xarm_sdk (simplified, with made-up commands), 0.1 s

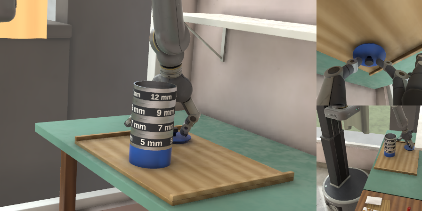R 623 267 47, 22 29 -93, -80 60 0, 39, tips 0 -32 176, 30 125 157, 0 30 178, -30 123 159. Camera 96 -1085 427, 32 92 -22, 95 -32 7
arm.set_servo_cartesian([622.7, 266.7, 47.4, 180.0, 21.1, -126.9])
arm.set_gripper_position(216)
arm.move_thumb(0.0, -32.4, 176.1)
arm.move_index(30.3, 124.6, 156.8)
arm.move_middle(0.0, 29.6, 178.4)
arm.move_ring(-30.3, 122.5, 159.0)

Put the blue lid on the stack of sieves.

arm.set_servo_cartesian([622.5, 266.8, 47.7, 180.0, 21.1, -127.0])
arm.set_gripper_position(165)
arm.move_thumb(0.0, -27.4, 176.1)
arm.move_index(30.3, 124.8, 157.3)
arm.move_middle(0.0, 24.1, 178.4)
arm.move_ring(-30.3, 125.0, 156.6)
